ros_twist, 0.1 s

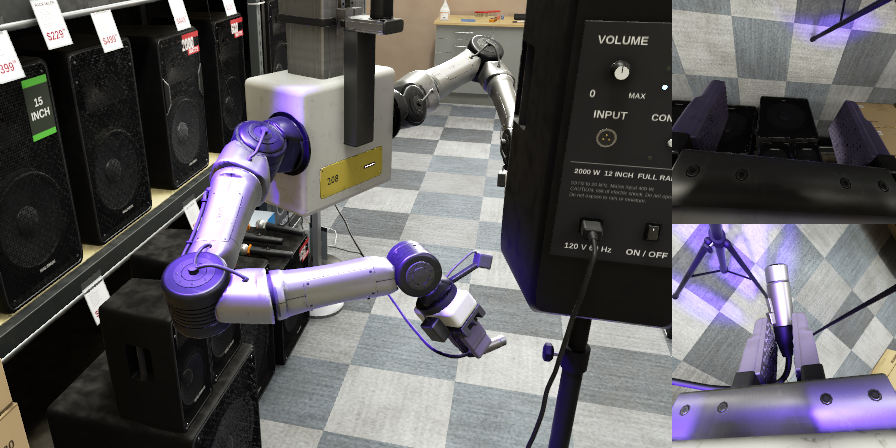R 543 -221 1192, 47 38 -79, 88 -23 41, 18. L 279 424 1149, 6 -2 -100, 39 -92 5, 94. Base. Camera 956 -1005 1806, -61 67 -42, 74 67 0

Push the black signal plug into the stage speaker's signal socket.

right_twist: {linear: {x: 0.012, y: -0.036, z: 0.185}, angular: {x: 0.25, y: -0.42, z: 0.57}}
right_gripper: {position: 0.000}
left_twist: {linear: {x: 0.000, y: 0.000, z: 0.000}, angular: {x: 0.00, y: 0.00, z: 0.00}}
left_gripper: {position: 0.094}
cmd_vel: {linear: {x: 0.000, y: 0.000}, angular: {z: 0.00}}
